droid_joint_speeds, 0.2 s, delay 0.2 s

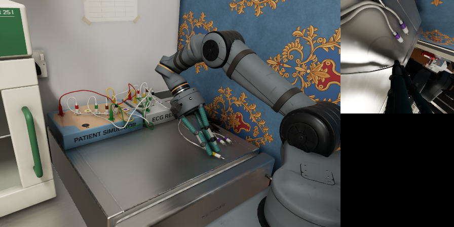R joints 60 -62 59 65 -49 125 -20, 411 -153 19, -69 -11 -71, -22 -91 35, 13. Torso joints 688. Camera -55 392 451, 72 -56 -41, -60 -80 5

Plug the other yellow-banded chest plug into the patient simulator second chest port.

[0.53, -0.59, -0.34, -0.11, 0.23, -0.23, 0.39, 1.00, 0.008]
